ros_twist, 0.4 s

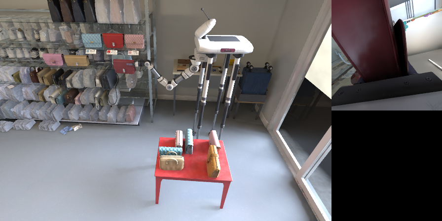R 972 -83 1158, 99 -12 -5, 12 99 6, 64. Base. Camera 516 1910 1969, 1 -81 -59, -100 -2 1

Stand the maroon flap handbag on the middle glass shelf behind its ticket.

twist: {linear: {x: 0.012, y: -0.183, z: -0.016}, angular: {x: -0.01, y: 0.01, z: 0.13}}
gripper: {position: 0.054}
cmd_vel: {linear: {x: 0.000, y: 0.000}, angular: {z: 0.000}}
